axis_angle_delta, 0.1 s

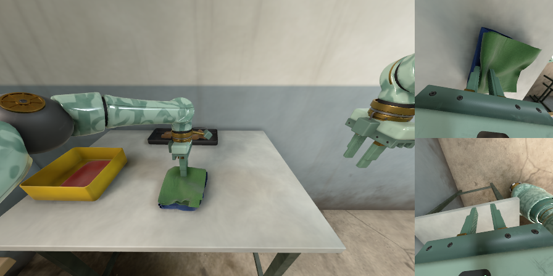R 513 -400 1003, 1 -1 -100, -100 0 -1, 29. L 588 82 883, -20 1 -98, -98 3 20, 20. Base. Head 0 32. Camera 226 0 1244, 85 0 -52, 0 -100 0

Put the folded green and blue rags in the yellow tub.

right position: 0.0 0.0 0.0
left position: 0.3 0.0 0.0; rotation: -0.19 -0.98 0.00 1.2
base: 0.0 0.0 0.0
head: -0.1 0.0
